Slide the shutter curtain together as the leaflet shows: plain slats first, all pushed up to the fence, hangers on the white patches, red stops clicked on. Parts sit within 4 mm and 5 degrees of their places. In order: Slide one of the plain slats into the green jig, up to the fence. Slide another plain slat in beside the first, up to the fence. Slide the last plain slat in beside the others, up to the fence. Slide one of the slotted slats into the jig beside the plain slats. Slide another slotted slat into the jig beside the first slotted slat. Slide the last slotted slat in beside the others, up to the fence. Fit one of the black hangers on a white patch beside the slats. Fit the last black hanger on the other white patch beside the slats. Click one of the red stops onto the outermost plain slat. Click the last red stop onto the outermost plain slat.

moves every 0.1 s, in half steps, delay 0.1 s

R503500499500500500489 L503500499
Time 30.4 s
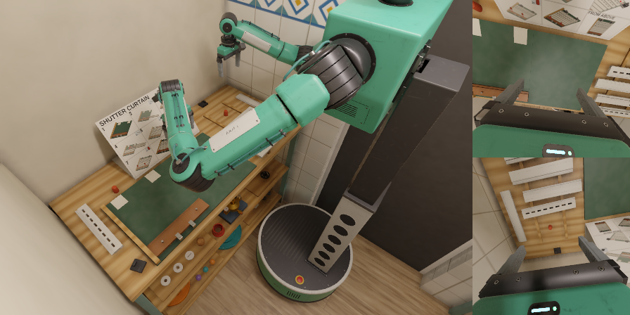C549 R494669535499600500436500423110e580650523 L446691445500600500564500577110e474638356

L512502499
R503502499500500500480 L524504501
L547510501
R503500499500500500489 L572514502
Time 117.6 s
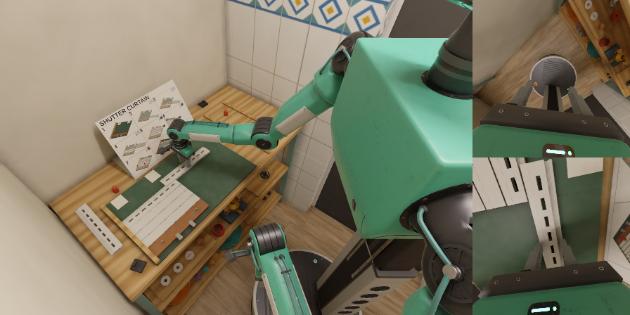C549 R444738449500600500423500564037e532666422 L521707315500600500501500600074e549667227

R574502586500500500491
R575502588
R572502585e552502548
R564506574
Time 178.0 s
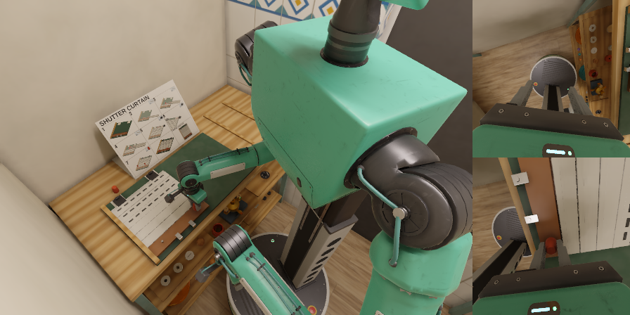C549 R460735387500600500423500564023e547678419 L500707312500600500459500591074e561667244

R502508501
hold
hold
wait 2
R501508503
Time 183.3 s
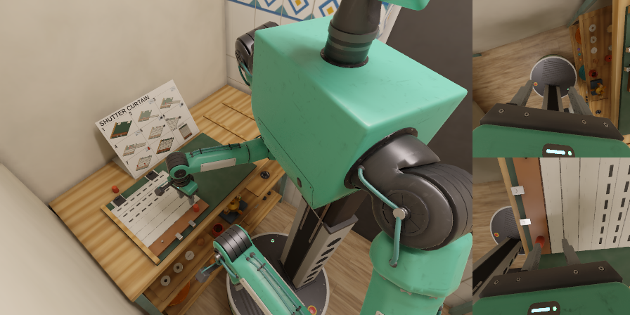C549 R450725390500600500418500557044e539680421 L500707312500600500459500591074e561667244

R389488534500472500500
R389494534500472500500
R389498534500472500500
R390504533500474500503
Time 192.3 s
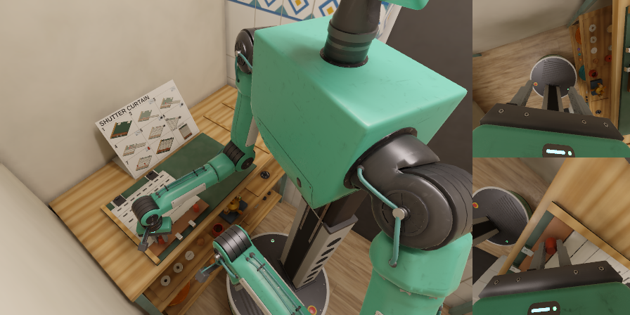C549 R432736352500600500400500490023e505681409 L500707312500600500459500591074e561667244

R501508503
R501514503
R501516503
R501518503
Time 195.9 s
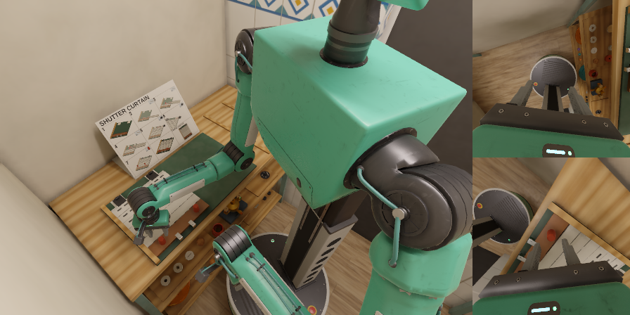C549 R432723352500600499400500491044e504681409 L500707312500600500459500591074e561667244

R502478501 L502502501
hold
hold
R502500501
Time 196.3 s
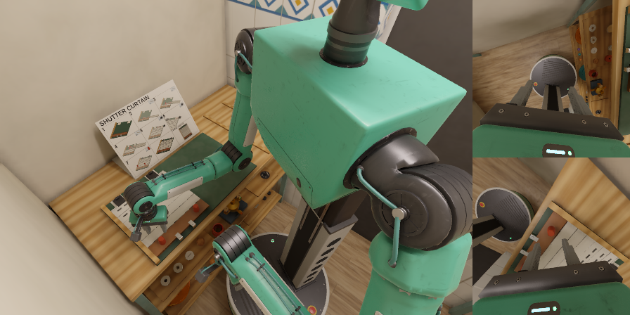C549 R432718352500600501400500491044e503681409 L499707312500600500459500591074e561667244

R499502506498502499500
R491514527501508498500e496500516
R479532561502516496500e491498540
R465546601502526496500e488496565
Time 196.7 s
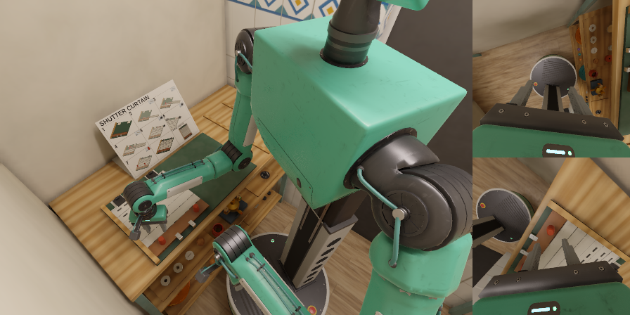C549 R431719354501600501400501494044e502681410 L500707312500600500459500591074e561667244

R454550638503536495500e485490584
R444548667502546496500e481484598
R439538682503550499500e480476604
R440522689502550501500e482470605
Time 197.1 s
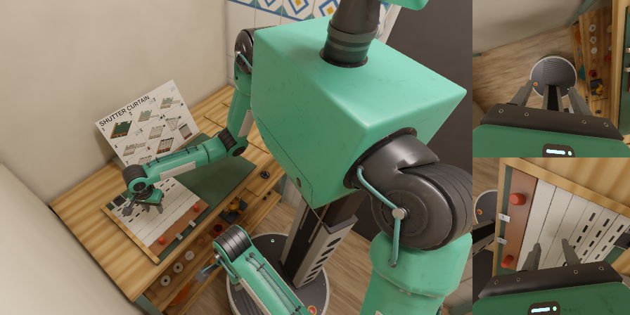C549 R420729383505600502402504521044e499679428 L499707312500600500459500591074e561667244

R442504679500548504500e483466597
R450492656501544507500e486466582
R457486631501536507500e489468568
R471486586499524506500e493478546
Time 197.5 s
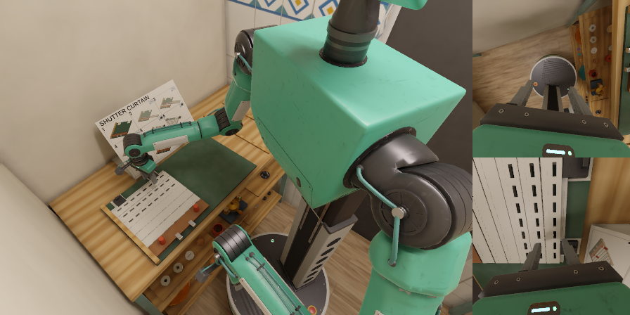C549 R407731422503600500416502555044e494672449 L499707312500600500459500591074e561667244

R487492545500512504500e497488525
R497498514501504503500
hold
hold
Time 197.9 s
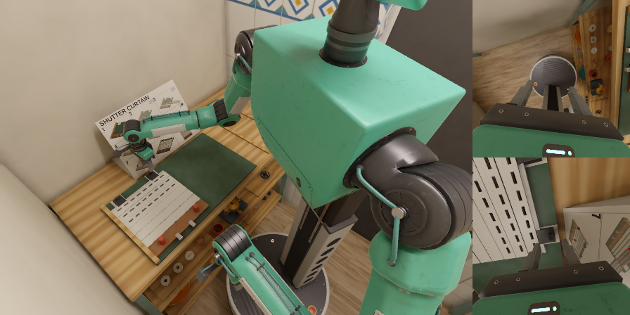C549 R403729434500600500423500564044e493668455 L499707312500600500459500591074e561667244

hold
hold
R503500499
R504500497
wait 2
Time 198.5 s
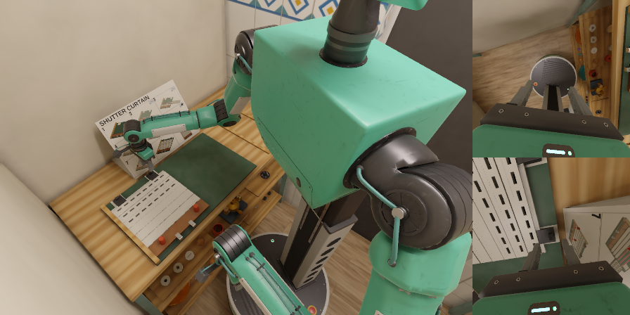C549 R403729434500600500423500564044e494669455 L499707312500600500459500591074e561667244

hold
R502506501500500500497
R503514499500500500493
R503522499
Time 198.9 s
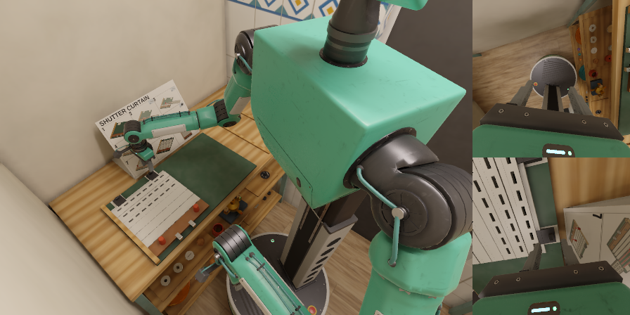C549 R403729433500600500423500564037e494669455 L499707312500600500459500591074e561667244

R503530499500500500497
R503534499
R503532499
R503526499
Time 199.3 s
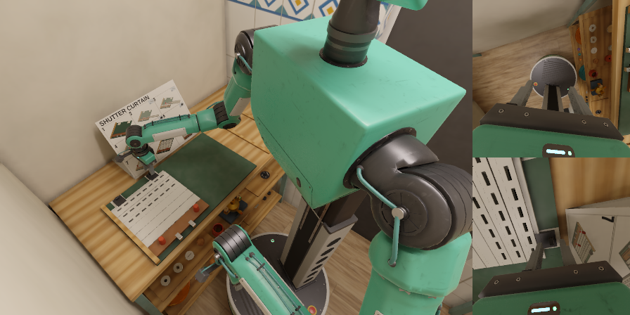C549 R403736433500600500423500564034e493670453 L499707312500600500459500591074e561667244

R503520499
R500512500
R502506501
hold
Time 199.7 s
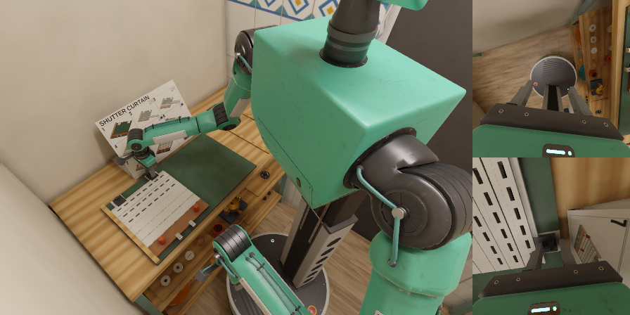C549 R403740433500600500423500564034e493670452 L499707312500600500459500591074e561667244

R502500501500500500466
hold
hold
hold
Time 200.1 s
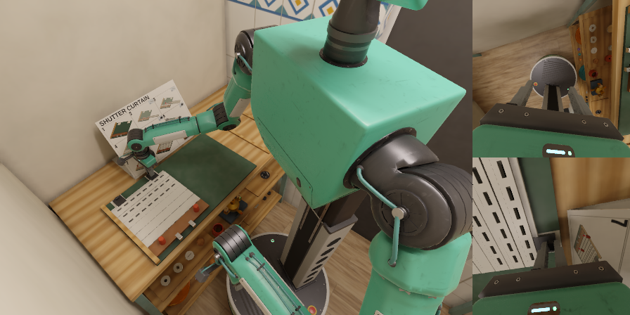C549 R403740433500600500423500564009e493670451 L499707312500600500459500591074e561667244

hold
R502500501
R503500504
R502500505
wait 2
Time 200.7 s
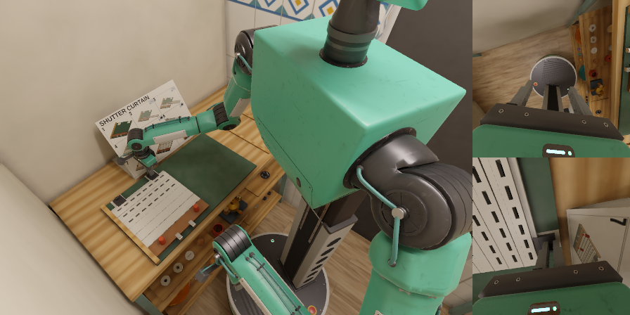C549 R403740434500600500423500564009e493670452 L499707312500600500459500591074e561667244

hold
R502500501500500500521
hold
hold
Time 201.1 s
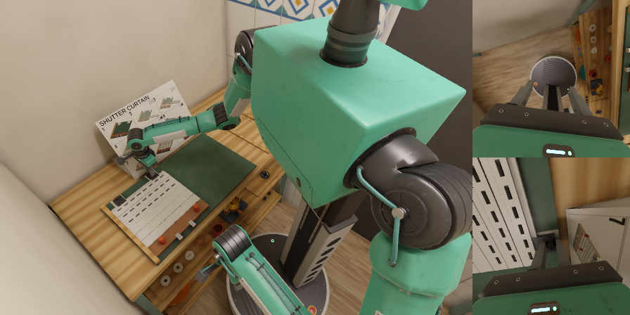C549 R403740434500600500423500564030e493670452 L499707312500600500459500591074e561667244

hold
R503498499
R503492499
R503478499
R503462499
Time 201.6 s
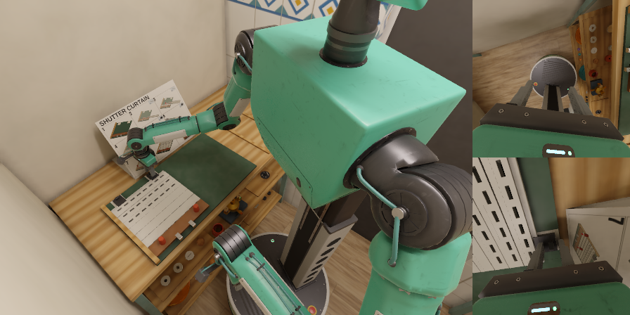C549 R403739434500600500423500564030e493670452 L499707312500600500459500591074e561667244

R494452490502500501500e493492510
R481450475e476494499
R463458453e458498477
R444472432e438498454
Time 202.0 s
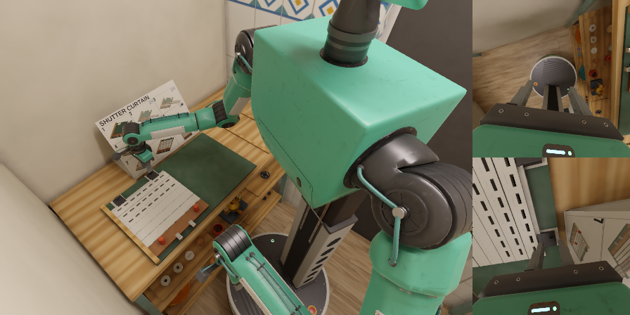C549 R401729431500600501423499564030e491669453 L500707312500600500459500591074e561667244

R434488418500500500503e426496437
R428502411
R431510414
R440514423
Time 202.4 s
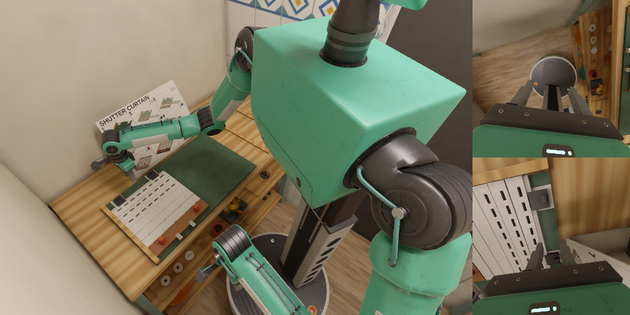C549 R387726414500600501423500564033e476668440 L499707312500600500459500591074e561667244

R453514441
R468510462
R484506479
hold
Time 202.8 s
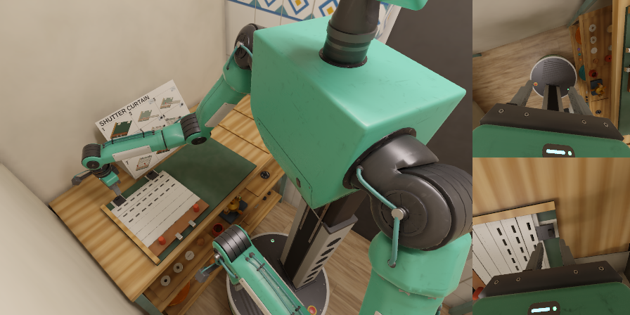C549 R376728401501600501423500564033e465665427 L499707312500600500459500591074e561667244

hold
R502500501
hold
R502504501
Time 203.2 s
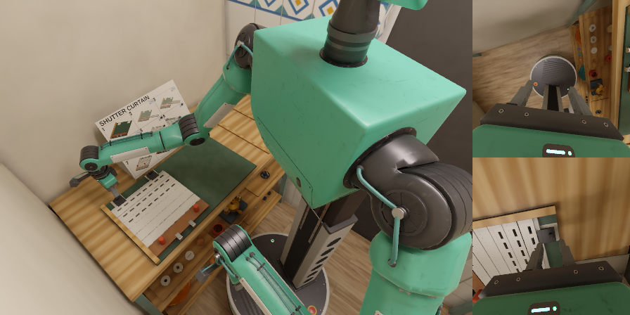C549 R375729400500600501423500564033e464665426 L500707312500600500459500591074e562667244

R502510501
R502518501
R503526499
R504530500
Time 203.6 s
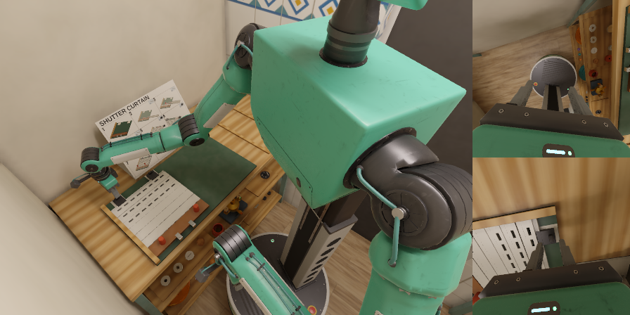C549 R375732400500600501423500564033e464665425 L500707312500600500459500591074e562667244

R504532502
R502528501
R502522501
R503516499
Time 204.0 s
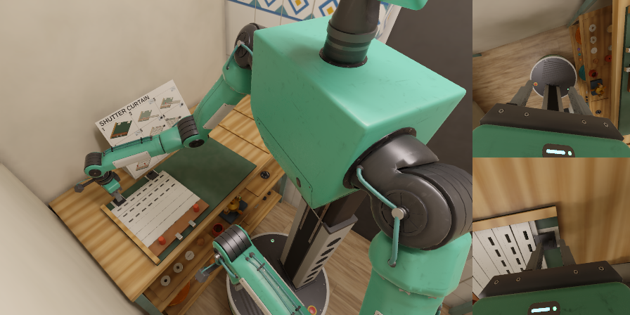C549 R375738400500600501423500564033e463665423 L499707312500600500459500591074e561667244

R501510498
hold
hold
R502500501499500502467
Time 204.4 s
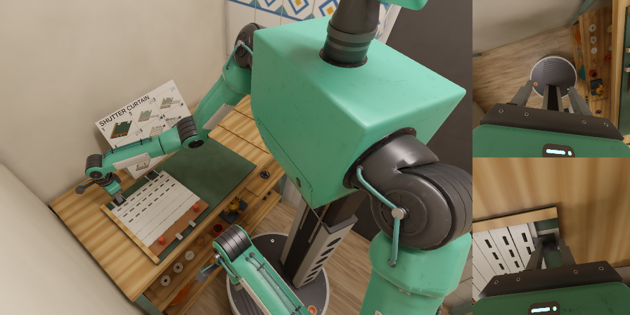C549 R375740400500600501423500564033e463665422 L499707312500600500459500591074e561667244

hold
hold
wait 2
R500500500
hold
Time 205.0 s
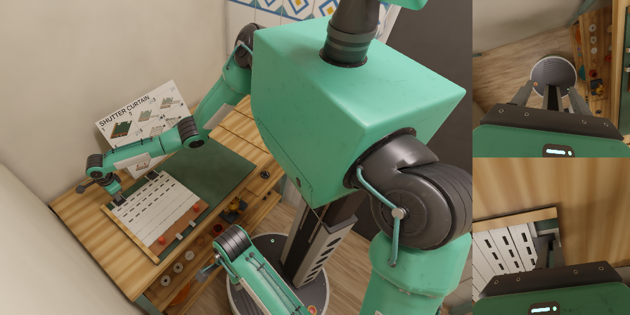C549 R375740400499600500423499564009e463665423 L499707312500600500459500591074e561667244

R498500499
hold
hold
hold
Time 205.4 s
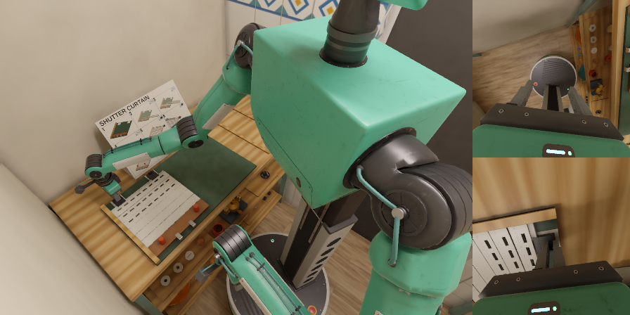C549 R374740400500600500423499564009e463664422 L499707312500600500459500591074e561667244

R503500499500500500521
hold
hold
R500500500
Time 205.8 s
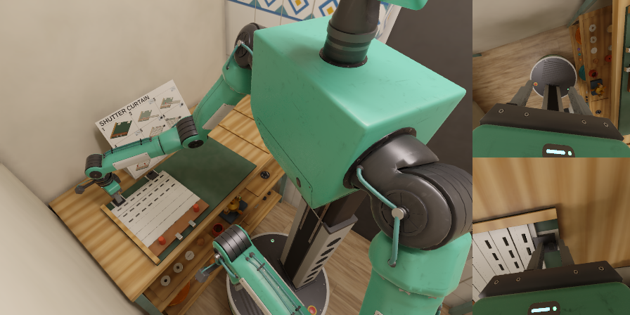C549 R375740400500600500423500564030e463664422 L499707312500600500459500591074e561667244

hold
R502496501
R502488501
R502474501e500498513
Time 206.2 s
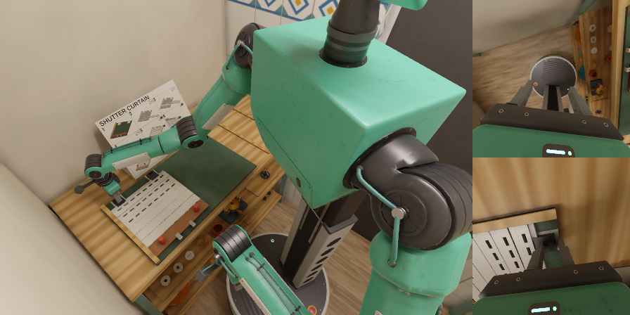C549 R374739400500600500423499564030e463664422 L499707312500600500459500591074e561667244

R503460499
R505444498498500499500
R509434495
R514426489
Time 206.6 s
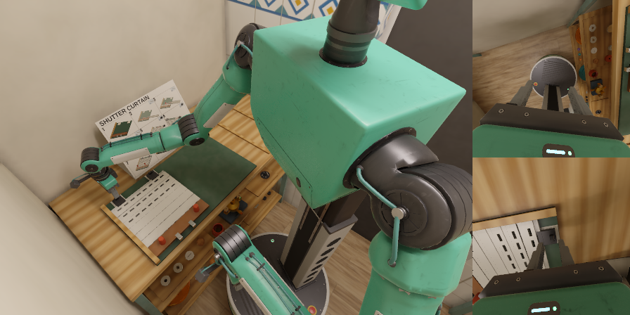C549 R375729399500600500423500564030e464665425 L499707312500600500459500591074e561667244

R519426485
R521434484
R521444486501500498500e503500508
R514460489
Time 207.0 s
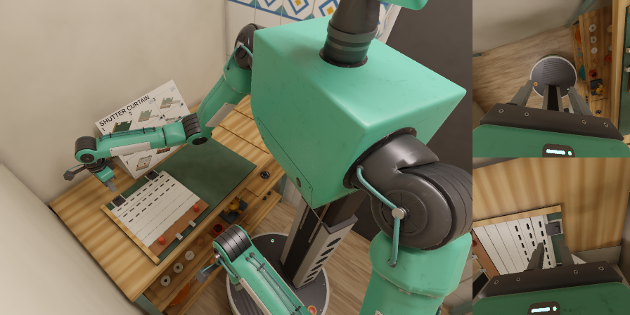C549 R379713396500600500423500564030e466666428 L500707312500600500459500591074e561667244

R510476494
R506490496
hold
hold
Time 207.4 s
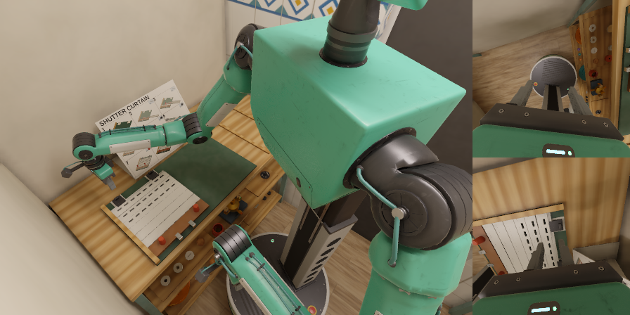C549 R380708395500600500423500564030e466666428 L499707312500600500459500591074e561667244

hold
hold
hold
hold
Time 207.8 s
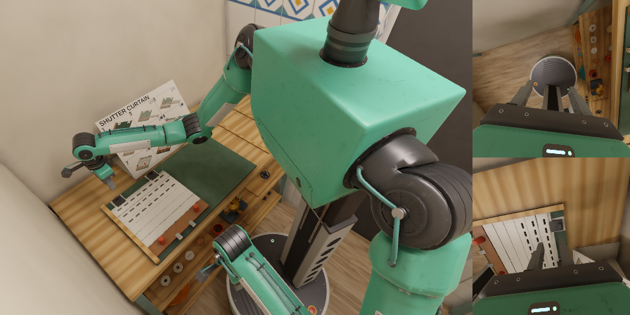C549 R380709395500600500423500564030e466666428 L499707312500600500459500591074e561667244

hold
hold
hold
hold
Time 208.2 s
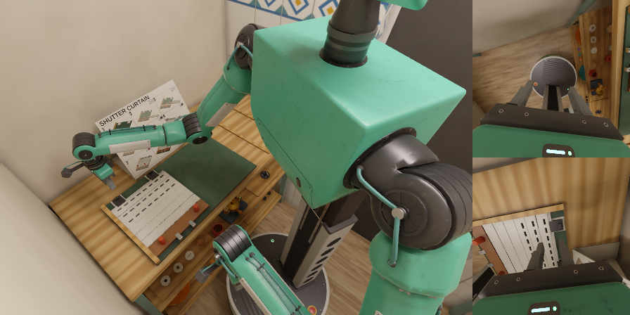C549 R380709395500600500423500564030e466666428 L499707312500600500459500591074e561667244

done
